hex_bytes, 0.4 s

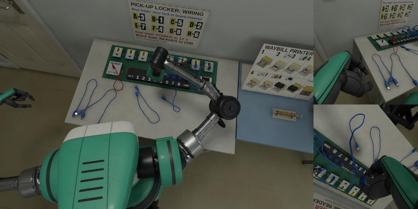R 17 774 451, 6 64 76, -17 76 -63, 2, tips 17 36 123, 16 61 125, 7 45 63, -10 43 56, -22 42 51. L -633 846 297, 60 80 -11, -25 5 -97, 9, tips 15 -29 124, 15 -64 126, 7 -43 74, -10 -40 66, -21 -39 59. Base. Camera 1061, 0 95 32, 100 0 0

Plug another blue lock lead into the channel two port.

722938A057A5845205FFF7FD7EE80F7FD80C80E800800800800800800800800800800800800800800800E6E800800800800800800800800800800800800800800800800800800
